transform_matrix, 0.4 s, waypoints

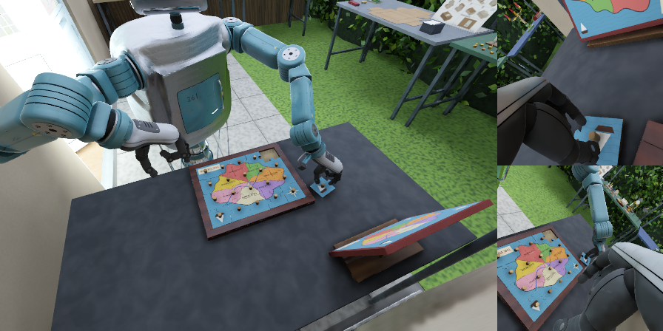R 443 -320 309, 0 0 -100, 27 96 0, 40, tips 16 9 124, 15 84 126, 6 44 74. L 666 89 40, 0 0 -100, -84 -55 0, 15, tips 15 -25 125, 16 -68 125, 7 -43 74. Base. Camera 796 -450 677, -45 49 -75, 74 67 -1
right matrix: -0.964 0.266 0.003 0.443 0.266 0.964 0.004 -0.320 -0.002 0.005 -1.000 0.309; gripper: 0.040; thumb: 0.016 0.009 0.124; index: 0.015 0.084 0.126; middle: 0.006 0.044 0.074
left matrix: 0.547 -0.837 -0.003 0.666 -0.837 -0.547 0.003 0.089 -0.004 0.001 -1.000 0.040; gripper: 0.015; thumb: 0.015 -0.025 0.125; index: 0.016 -0.068 0.125; middle: 0.007 -0.043 0.074
base: 0.000 0.000 0.000

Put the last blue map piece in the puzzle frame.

right matrix: -0.964 0.266 0.003 0.444 0.266 0.964 0.004 -0.321 -0.002 0.005 -1.000 0.309; index: 0.015 0.085 0.126; middle: 0.006 0.043 0.074
left matrix: 0.547 -0.837 -0.002 0.665 -0.837 -0.547 0.002 0.089 -0.003 0.001 -1.000 0.031; gripper: 0.007; thumb: 0.015 -0.032 0.125; index: 0.016 -0.064 0.125; middle: 0.007 -0.044 0.074
